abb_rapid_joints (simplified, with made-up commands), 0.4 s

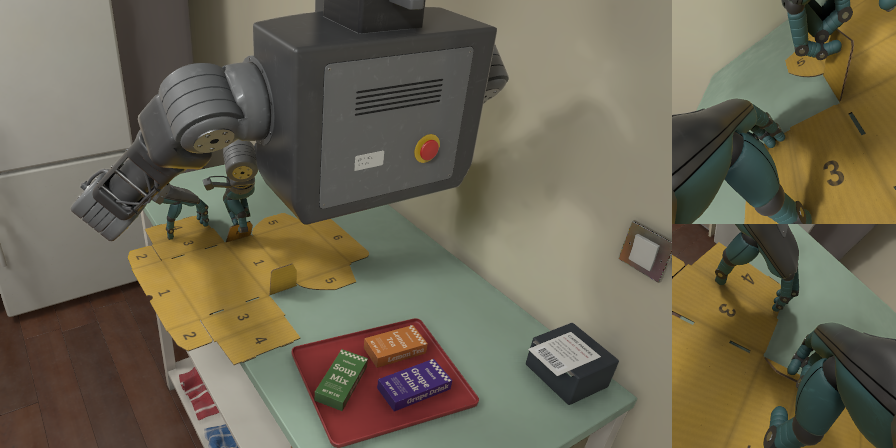R joints 43 8 -80 85 21 -89 79, 431 64 63, -27 -6 -96, 96 -11 -26, 27, tips 16 17 107, 16 75 109, 6 43 74, -10 40 66. L joints 36 27 -48 61 80 -56 -69, 566 158 17, 2 -1 -100, -24 97 -2, 85, tips 14 3 124, 21 -97 125, 4 -97 126, -12 -98 122. Torso joints 615. Base. Camera -738 481 865, 73 -43 -53, -48 -87 5
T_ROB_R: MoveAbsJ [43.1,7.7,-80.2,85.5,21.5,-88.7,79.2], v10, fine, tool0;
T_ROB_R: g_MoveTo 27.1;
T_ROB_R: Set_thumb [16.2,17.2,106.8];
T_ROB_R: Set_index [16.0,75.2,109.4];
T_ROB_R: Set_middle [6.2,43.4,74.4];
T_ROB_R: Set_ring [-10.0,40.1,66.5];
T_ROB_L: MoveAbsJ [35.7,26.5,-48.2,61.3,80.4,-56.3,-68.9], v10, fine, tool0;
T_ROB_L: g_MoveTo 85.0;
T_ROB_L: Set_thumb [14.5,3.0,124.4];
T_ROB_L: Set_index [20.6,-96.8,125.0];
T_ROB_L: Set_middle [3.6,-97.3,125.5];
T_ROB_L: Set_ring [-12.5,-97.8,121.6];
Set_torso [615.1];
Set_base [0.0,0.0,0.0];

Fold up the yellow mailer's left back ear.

T_ROB_R: MoveAbsJ [39.3,8.7,-82.5,86.9,18.4,-87.7,81.9], v150, fine, tool0;
T_ROB_R: g_MoveTo 28.7;
T_ROB_R: Set_thumb [15.9,16.6,106.4];
T_ROB_R: Set_index [14.5,79.3,108.5];
T_ROB_R: Set_middle [6.1,43.4,74.5];
T_ROB_R: Set_ring [-10.0,40.1,66.6];
T_ROB_L: MoveAbsJ [35.2,25.5,-48.8,58.8,79.9,-55.6,-69.9], v40, fine, tool0;
T_ROB_L: g_MoveTo 70.0;
T_ROB_L: Set_thumb [12.5,-5.0,125.4];
T_ROB_L: Set_index [20.5,-96.8,124.9];
T_ROB_L: Set_middle [0.4,-102.5,127.3];
T_ROB_L: Set_ring [-12.5,-97.6,121.6];
Set_torso [613.9];
Set_base [0.1,0.0,0.0];
